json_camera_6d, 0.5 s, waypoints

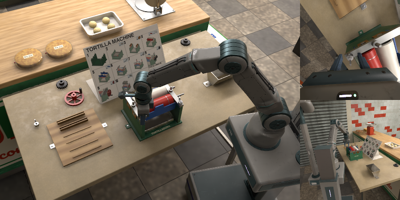R -35 76 1406, -5 65 76, -8 -76 64, 48. Base. Camera 2103, 4 -64 -76
{"arm": {"position": [-0.035, 0.076, 1.406], "rotation": [-0.996, 0.031, -0.086, -0.079, -0.763, 0.642], "gripper": 0.048}, "base": [0.000, 0.000, 0.000]}

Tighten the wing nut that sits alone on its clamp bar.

{"arm": {"position": [-0.035, 0.076, 1.406], "rotation": [-0.996, 0.029, -0.087, -0.079, -0.763, 0.641], "gripper": 0.000}, "base": [0.000, 0.000, 0.000]}
